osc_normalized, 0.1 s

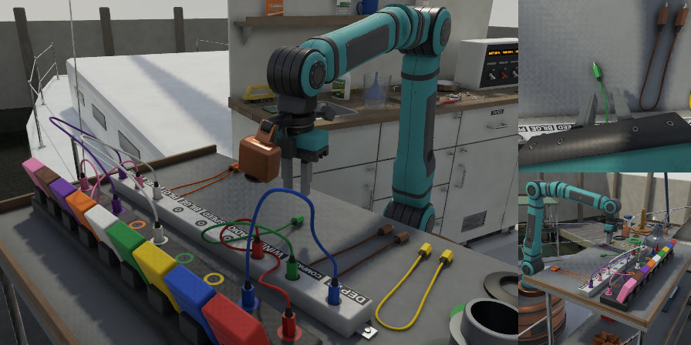R 676 -152 99, -5 2 -100, 17 99 1, 28. Camera 1389 131 436, -83 -42 -37, -46 89 0

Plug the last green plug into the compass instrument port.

[-0.016, -0.011, -0.037, 0.009, 0.062, 0.014, 0.48]
